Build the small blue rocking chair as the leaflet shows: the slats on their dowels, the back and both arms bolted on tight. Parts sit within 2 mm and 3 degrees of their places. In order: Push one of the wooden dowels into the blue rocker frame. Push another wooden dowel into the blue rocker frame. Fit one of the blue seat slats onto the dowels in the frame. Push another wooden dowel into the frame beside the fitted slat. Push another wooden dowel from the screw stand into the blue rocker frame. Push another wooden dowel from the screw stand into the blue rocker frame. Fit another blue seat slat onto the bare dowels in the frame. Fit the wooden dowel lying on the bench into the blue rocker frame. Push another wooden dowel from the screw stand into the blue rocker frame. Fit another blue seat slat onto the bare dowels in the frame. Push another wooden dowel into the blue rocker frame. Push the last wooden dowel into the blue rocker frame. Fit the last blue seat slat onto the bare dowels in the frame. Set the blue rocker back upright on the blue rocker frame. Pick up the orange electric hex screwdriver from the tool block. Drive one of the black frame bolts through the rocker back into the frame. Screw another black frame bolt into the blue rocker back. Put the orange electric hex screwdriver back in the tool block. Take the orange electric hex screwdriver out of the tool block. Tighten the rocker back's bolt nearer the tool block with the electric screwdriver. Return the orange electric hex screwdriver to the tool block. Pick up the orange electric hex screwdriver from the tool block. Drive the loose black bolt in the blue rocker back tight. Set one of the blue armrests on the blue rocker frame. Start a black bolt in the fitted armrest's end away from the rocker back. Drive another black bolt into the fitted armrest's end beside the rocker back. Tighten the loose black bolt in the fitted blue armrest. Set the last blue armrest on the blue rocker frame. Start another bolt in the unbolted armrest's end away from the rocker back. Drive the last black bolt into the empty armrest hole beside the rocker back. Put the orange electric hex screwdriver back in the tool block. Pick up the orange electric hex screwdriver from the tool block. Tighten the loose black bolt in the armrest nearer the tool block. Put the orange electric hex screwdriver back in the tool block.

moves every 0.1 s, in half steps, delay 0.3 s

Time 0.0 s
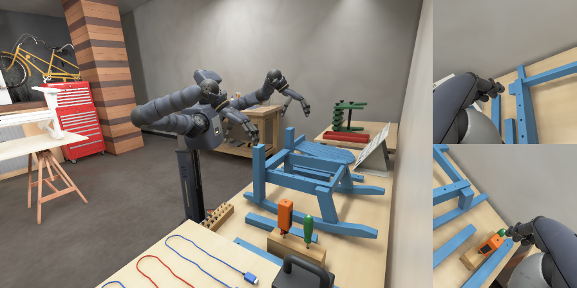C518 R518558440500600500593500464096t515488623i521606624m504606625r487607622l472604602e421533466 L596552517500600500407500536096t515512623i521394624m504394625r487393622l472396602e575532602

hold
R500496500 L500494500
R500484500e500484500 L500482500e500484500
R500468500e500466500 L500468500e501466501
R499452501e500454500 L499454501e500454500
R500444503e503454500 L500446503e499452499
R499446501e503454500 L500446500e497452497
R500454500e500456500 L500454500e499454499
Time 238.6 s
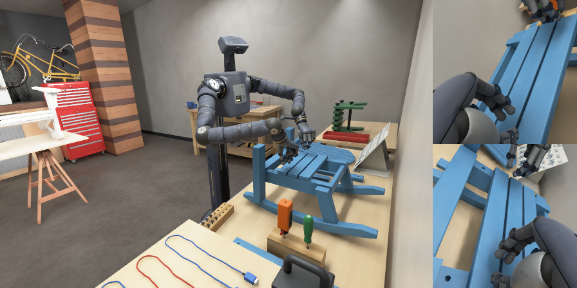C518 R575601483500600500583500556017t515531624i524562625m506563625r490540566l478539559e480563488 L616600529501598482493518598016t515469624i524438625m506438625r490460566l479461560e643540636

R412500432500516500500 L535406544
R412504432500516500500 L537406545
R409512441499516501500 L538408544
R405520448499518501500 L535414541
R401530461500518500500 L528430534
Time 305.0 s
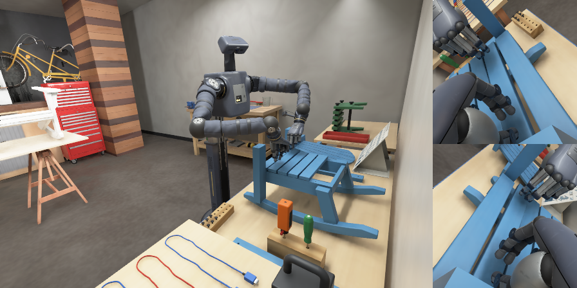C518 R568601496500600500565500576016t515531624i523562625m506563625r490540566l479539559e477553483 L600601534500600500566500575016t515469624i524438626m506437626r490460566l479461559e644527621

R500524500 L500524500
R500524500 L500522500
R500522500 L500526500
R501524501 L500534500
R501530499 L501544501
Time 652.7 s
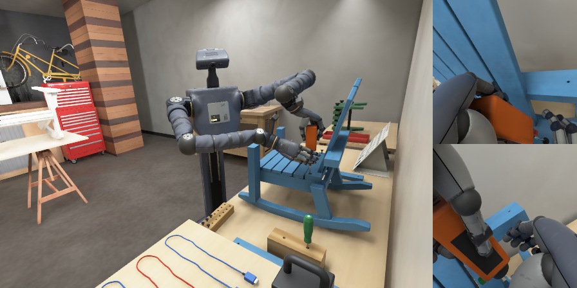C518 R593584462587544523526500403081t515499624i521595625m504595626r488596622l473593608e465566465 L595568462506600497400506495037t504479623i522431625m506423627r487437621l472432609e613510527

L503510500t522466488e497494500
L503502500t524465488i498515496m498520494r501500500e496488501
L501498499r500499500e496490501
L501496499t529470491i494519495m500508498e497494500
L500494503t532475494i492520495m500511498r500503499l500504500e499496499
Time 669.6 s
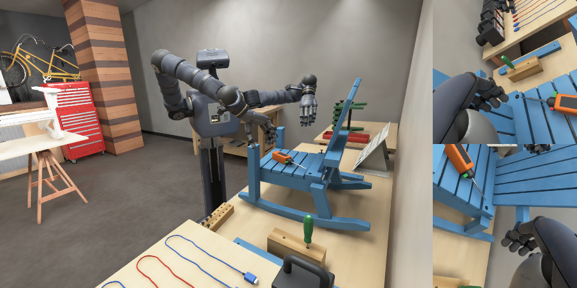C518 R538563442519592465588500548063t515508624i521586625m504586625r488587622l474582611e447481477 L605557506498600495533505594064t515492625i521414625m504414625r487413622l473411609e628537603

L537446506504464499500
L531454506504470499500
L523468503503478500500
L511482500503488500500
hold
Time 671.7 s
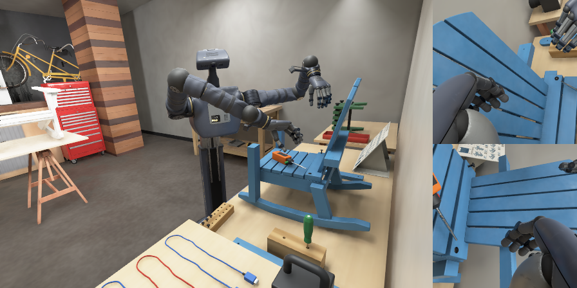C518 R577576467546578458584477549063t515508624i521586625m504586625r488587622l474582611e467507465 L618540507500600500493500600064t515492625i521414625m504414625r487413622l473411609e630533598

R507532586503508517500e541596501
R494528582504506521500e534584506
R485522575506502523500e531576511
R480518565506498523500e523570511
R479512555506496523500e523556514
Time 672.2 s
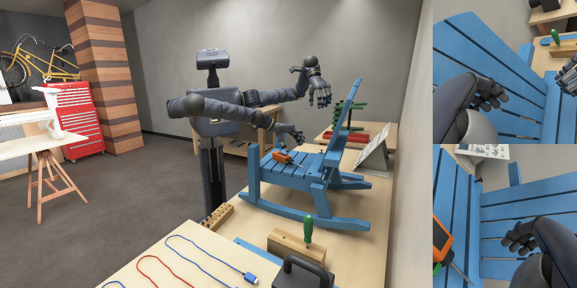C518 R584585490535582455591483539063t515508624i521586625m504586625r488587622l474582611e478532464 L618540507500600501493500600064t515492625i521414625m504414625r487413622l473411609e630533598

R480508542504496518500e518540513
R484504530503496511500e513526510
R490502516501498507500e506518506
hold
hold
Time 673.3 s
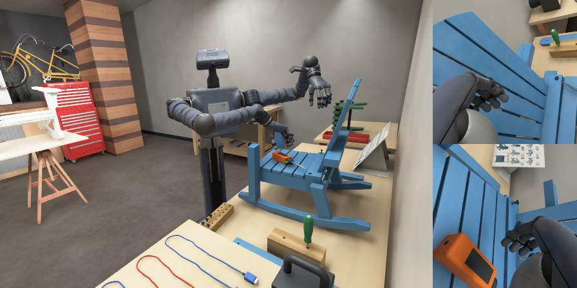C518 R578590507518590460591501541063t515508624i521586625m504586625r488587622l474582611e484546467 L618540507500600500493500600064t515492625i521414625m504414625r487413622l473411609e630533598

R507542479503502500500
R506536483e493536504
R504532487e493544507
R503528489e497536508
R503526489
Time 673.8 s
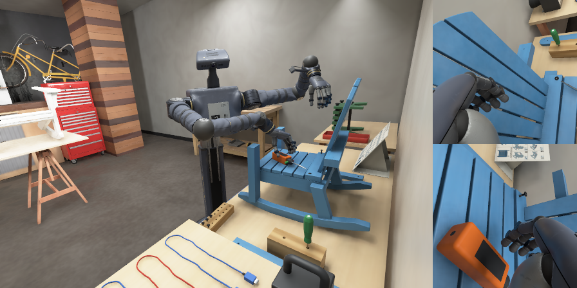C518 R580600502516591462592500540063t515508624i521586625m504586625r488587622l474582611e482553468 L618540507500600500493500600064t515492625i521414625m504414625r487413622l473411609e630533598

R503516494
hold
hold
R500498500
Rt500505500i500494500m500495500r500495500l498504498
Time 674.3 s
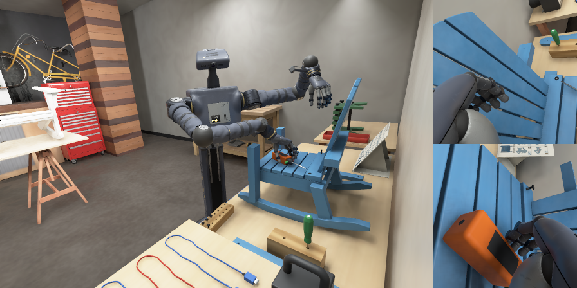C518 R581605500516591462592500540063t515508624i521586625m504586625r488587622l474582611e481559469 L618540507500600500493500600064t515492625i521414625m504414625r487413622l473411609e630533598

Rt500512500i500488500m500488500r500488500l498497498
Rt500512500i500488500m500488500r500488500
Rt500511500i500488500m500488500r500488500
Rt500509500i500495500m500495500r500494500l500493499
Rt500499500i500499500m500500499r500494500
Rt501518496i500492498m500496498l500493500
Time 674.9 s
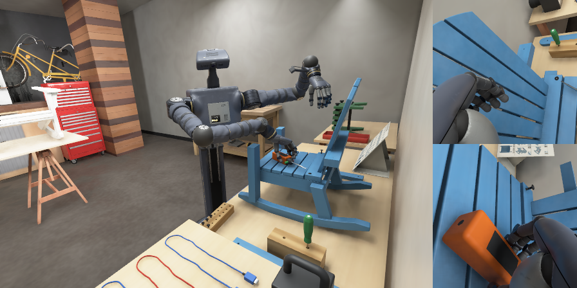C518 R581605500517591462592500540040t515519624i521573625m504574626r488574622l472578609e481559469 L618540507500600500493500600064t515492625i521414625m504414625r487413622l473411609e630533598

Rt503534488i499482495m500491496
Rt505544482i499477493m500487496
Rt504542483i499477493
Rt504542482i500473492m501484496r500492498l500497500
Ri500474492
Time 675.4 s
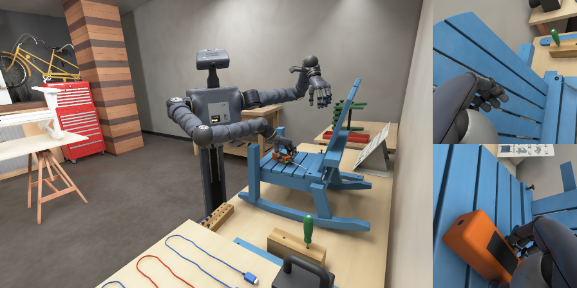C518 R581605500516591462592500540036t515522624i521573625m504573625r487569622l472570609e481559469 L618540507500600500493500600064t515492625i521414625m504414625r487413622l473411609e630533598

Rt504538485i499475493m501485496
R499496501t502533488i498478494m500487496r501496499 L497498497500498500500
R499476501t502530490i499481495 L493494487500488500500
R500454500500502500500t501527492i500483496m500489497r501498499 L487490476500478500500
R500442494504506496500t500525493 L482486465499470499500
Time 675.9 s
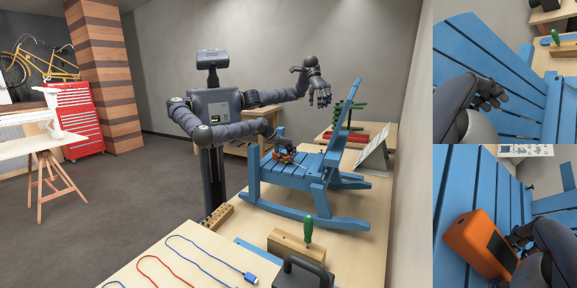C518 R581605500516591462592500540036t516522624i521573626m504573626r487565621l472568609e481559469 L618540507500600500492500600064t515492625i521414625m504414625r487413622l473411609e630533598

R500442492511512491500t500523493i499484496m500490497r500499500 L479482459499466499500
R499452487518518487500t500523494m500491498r500500501 L477480458500464500500
R499462484523522483500t500522494i499486497e476496487 L477482458500462500500
R500470483523526483500t500525493i500484496r500499500e475492486 L479484456500462500500
R501470484523526483500t500527492i500483496m500490497r501500500e480502492 L479486456500462500500
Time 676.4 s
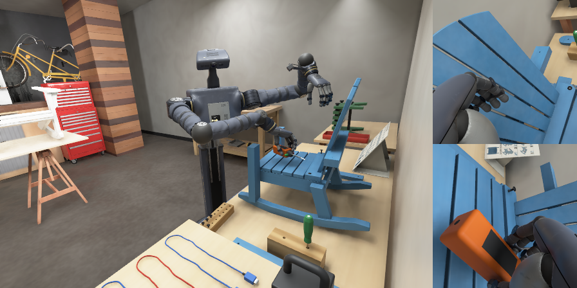C518 R581592499519593468594492532037t516521624i521572626m504572625r487565621l472567609e480556467 L614536498500600500466500594064t515492625i521414625m504414625r487413622l473411609e631527587

R501470484524524482500t500528492e479520496 L477488458500464500500
R500470483524524482500t500529491 L477490458500464500500
R499472482523524483500t501529491i499483495r500498500 L477494458500462500500
R499472484523524483500t501528491 L477498458499462499500e483464435
R500472486524524482500 L477500458499464499500e480468435
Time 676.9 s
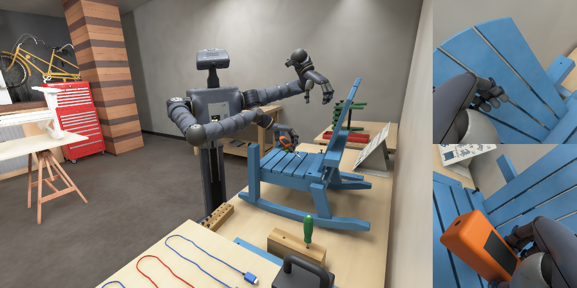C518 R582585495528594483596472506037t515521624i522572626m504573626r488566622l472567609e473558465 L608533487500600500436500577064t515492625i521414625m504414625r487413622l473411609e630517569

R500472486524526482500r501500500 L477502458500464500500e476466436
R500472486523524483500 L477508458500464500500e472466438
R499472484523524483500t502530491m501489497 L479510456500462500500e467462442
R500474483523524483500 L479512456500462500500e463460443
R501476484524524482500t503531491r500498499 L477512458500464500500e459460445
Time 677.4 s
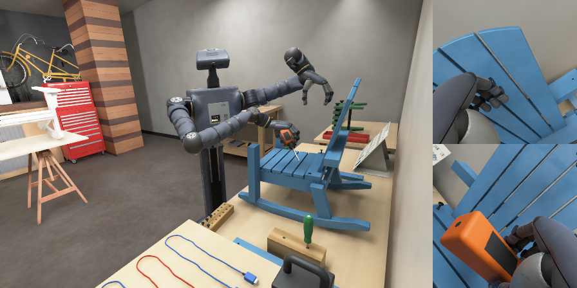C518 R582578491541591495588459478037t514521624i522572625m504572626r488566622l472567609e470566467 L602533475500600500414500551064t515492625i521414625m504414625r487413622l473411609e625508552

R504482482524524482500 L477512458500464500500e455462446
R506486480523526483500 L479512459499466499500e455466449
R507490476523526483500t503529491m500490497 L483510466499472499500e459470459
R508492475523524483500 L487508476500478500500e466474472
R508496475523524483500 Le482486487
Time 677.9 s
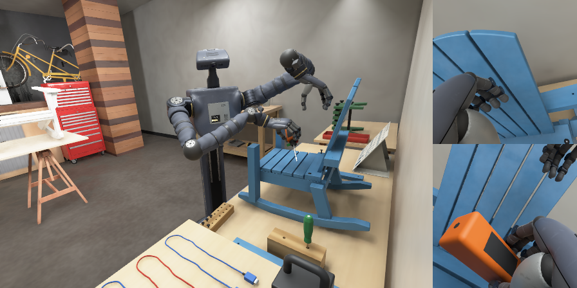C518 R584572486555584503573454450037t514521624i522571625m505572626r487565621l472567609e469576471 L597536464500600500402500520064t515492625i521414625m504414625r487413622l473411609e614498537

R510494476524524482500 L497500497
R511496477523524483500e510524521
R510494476523526483500e507504507
R508496475523526483500e503490494
R508494475524524482500e504484490
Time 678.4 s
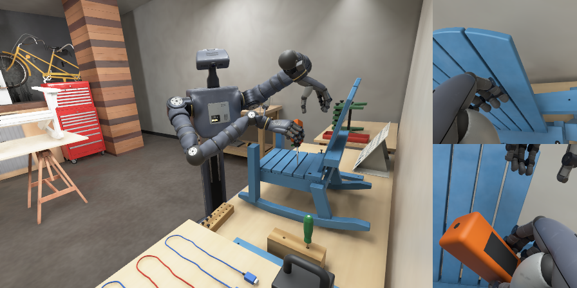C518 R587571479568573506552457426037t514520624i522571625m505572625r487565621l472567609e471584478 L595538460500600500400500510064t515492625i521414625m504414625r487413622l473411609e609495533

R508494475524524482500t504529491e506482489
R510494476523524483500e508480489
R511496477523526483500e513478490 L500498503
R511496477524526482500e514478491
R510494476524524482500e514476491
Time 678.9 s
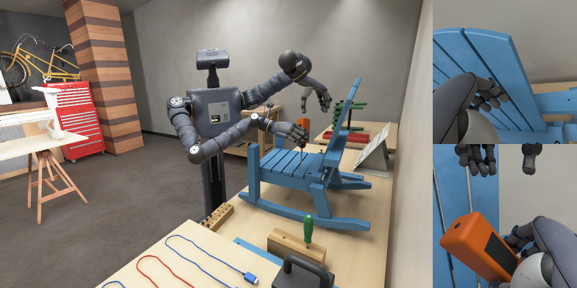C518 R590570472580560503527469409037t514520624i522571625m505572625r487565621l472567609e472580475 L595538460500600500401500510064t515492625i521414625m504414625r487413622l473411609e609495533

R508494477523524483500e517474491
R508494477523524483500e518478496
R508496477523524483500t505529491e520482500
R510496482520520486500e518480499
R507496487514514491500e514478494
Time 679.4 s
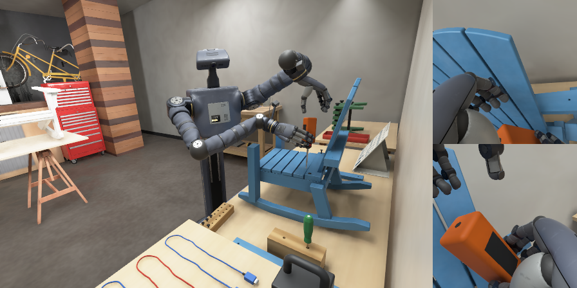C518 R593568465589546495501487401037t515521624i522571625m505572625r487565621l472567609e476575474 L595538460500600500401500510064t515492625i521414625m504414625r487413622l473411609e609495533

R501496493507508496500e507486496
hold
hold
hold
hold
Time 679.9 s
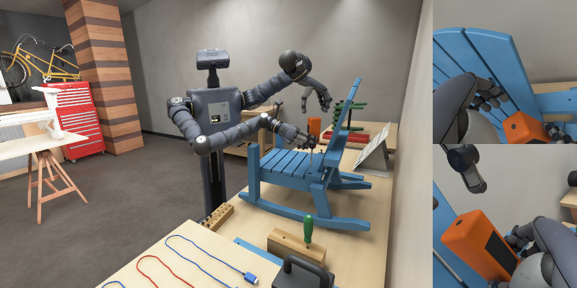C518 R595568462591540489489498401036t516521624i522572625m505572625r487565621l472567609e479571473 L595538460500600500401500510064t515492625i521414625m504414625r487413622l473411609e609495533

hold
R500496503
Rt503530491m500489497
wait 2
L501520501499500501500r500503500l500502500e503498506
L504542501497500503500t501493500i500504500m500502500e506498511
L504550501497500503500t500498500i500502500e507506507
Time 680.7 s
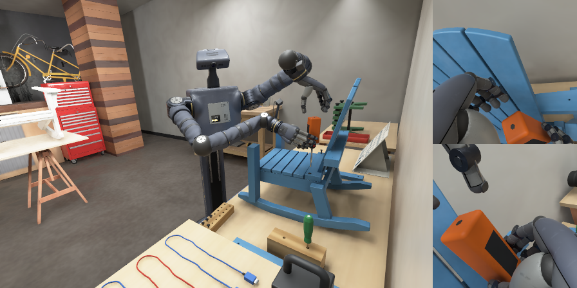C518 R595567462591540490490498401036t516521624i522572625m504572625r487565621l472567609e479571473 L595538460500600500401500510064t515492625i521414625m504414625r487413622l473411609e609495533

L503546500t500491500i500505500m500503500e508512500
L500542500t500502500i500499500m500501500
L499542499i500499500
L497540500m500499500
L499536501
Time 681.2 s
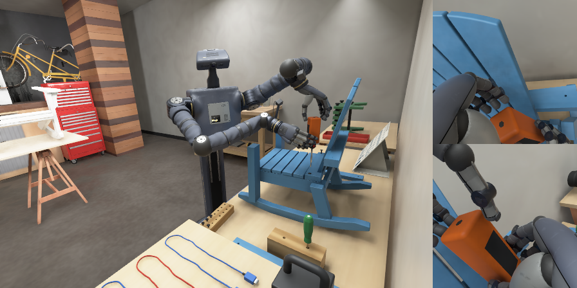C518 R595567462591540490490498401036t516521624i521572625m504572625r487565621l472567609e479571473 L596548460498600499401499510055t515487625i521417625m504417625r487416622l473413609e611497534

L499520501
hold
hold
hold
hold
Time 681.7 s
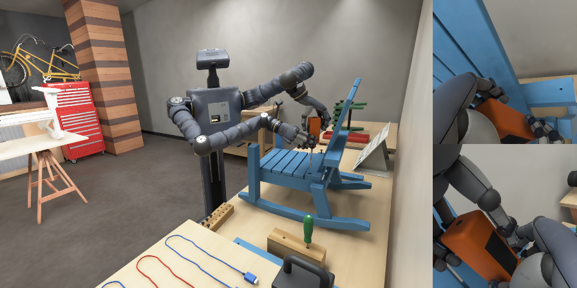C518 R595567462591541490489498401036t516521624i521572625m504572625r487565621l472567609e479571473 L596556460498600498401499510060t515490625i521416625m504416625r487416622l473413609e612500533

L500500500t500492500i500508500m500508500r500508500l500508500
Lt500488500i500512500m500512500r500512500l500512500
Li500512500m500512500r500512500l500511500
Rt502529491i498483495r501499500 Lt500490500m500510500r500505500l500509500
Lt501490498i500505499m500501500r500504500l500504500
R499498501 Lt502472492i499513497m501505498r501504499
Lt504457482i499521493m501509496r501507498
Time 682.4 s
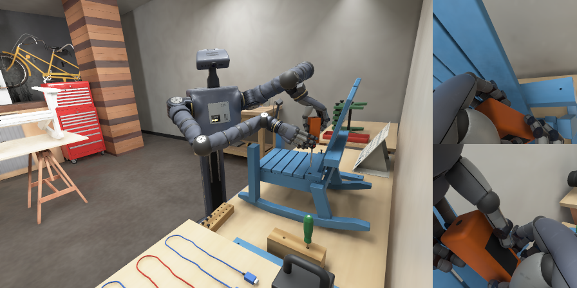C518 R595567462591540490489498401036t516521624i521572625m504572626r487565621l472567609e479571473 L596557460498600499401499510040t515481625i521427626m504427625r487427622l473425609e612500533

Li499522493m501511496
Lt504457481i500526492m500515495l500503500
Li500527492
Lt504459483i500526493m500515496
Lt503462485i499524493m501514496r500506499
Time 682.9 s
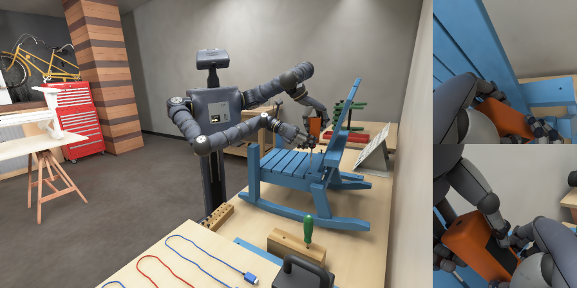C518 R595567462591540490490498401036t515521624i520572625m504572626r488566622l472567609e479571473 L596557460498600499401498510036t516477624i521427625m504427625r487427622l473430609e612500533

Lt503465487i499521494m501512497
Rt501516496i500491498m500494498r500499500 Lt502471490i499517495m500510497r500505499
Rt499500500i500499500m500499500r500500501 Lt501474492i499516496m500509497
Rt500498500i500501500m500501500r500502500l500502500 Lt501475493i499515497r501504499
Rt500497500i500503500m500503500r500503500l500503500 Lt501475493m500508498
Rt500497500i500504500m500504500r500505499l500505500 Lt501474493
Rt500493500i500508500m500508500r501510500l500512500 Lt501473492i500516496m500509498r500504499
Rt500491500i500510500m500510500r500519499l500516500 Lt501470491i500517495
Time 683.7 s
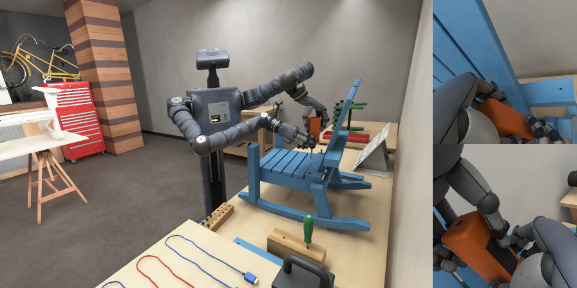C518 R595567462591540490490498401040t515519624i520574625m504574626r487566622l472568609e479571473 L596557460498600499401499510037t516479624i521427626m504427625r487427622l473431609e612500533

Ri500507500m500507499r501519499 Lt501469490i499518495m501510497
Rt500497500i501503500m500503499r500510500
Rr500501500l501502500 Lt502468490
Li500518495
Rr500498500 Lt502468489r500504499
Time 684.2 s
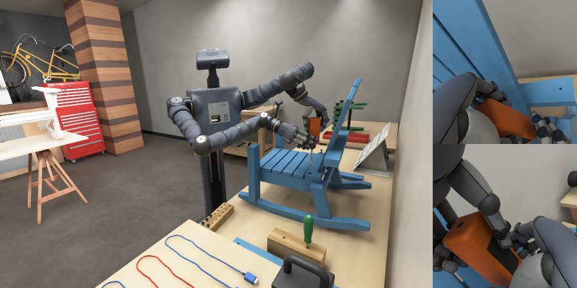C518 R595567462591540490490498401060t515510624i520584625m504585625r488587621l472586609e479571473 L596557460498600499401499510036t516479624i521428625m504428626r487428622l473431609e612500533

Rr500499500
hold
hold
Re501514507
Re504538524 Lt501469490
R500500503e509556540
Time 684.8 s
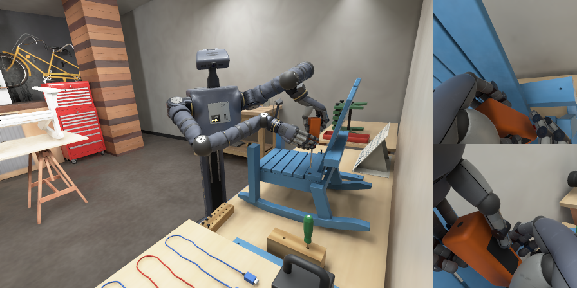C518 R595567462591540490490498401060t515510624i521584626m504584625r488585621l473587609e479571473 L596557460498600499401499510036t516479624i521428625m504427625r487428622l473431609e612500533

Re510558547
Re511556551
Re513550552 Lt501470491i500517496
Re510534538
R499500499
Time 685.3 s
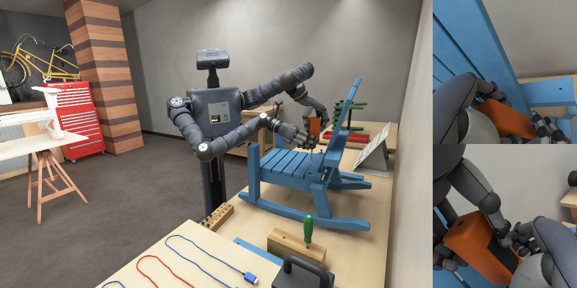C518 R595567463591541490490498401060t515510624i521584626m504584625r488585621l473587609e482583483 L596557460498600499401499510036t516479624i521428625m504428625r487428622l473431609e612500533

Lt500471491i499516496
hold
hold
R482490504e483494483
R463482506e469486466
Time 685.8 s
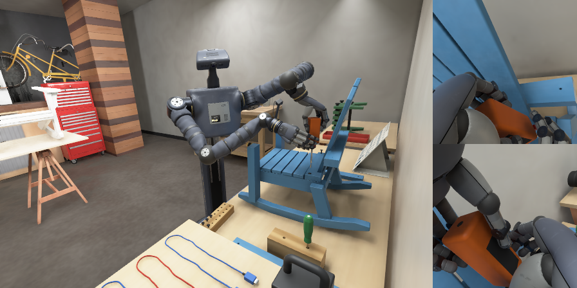C518 R595567462591541490490498401060t515510624i521584626m504584625r488585621l473587609e483587488 L596557460498600499401499510036t516479624i521428625m504428625r487428622l473431609e612500533

R452480506e460482458
R451480504e460478458 L497498500500502500500
R452480506500498500500e458476458 L497500500500508500500
R455482503500494497500e453476459 L497500503500518500500
R469494494503484494500e445488468 L497502503500524500500
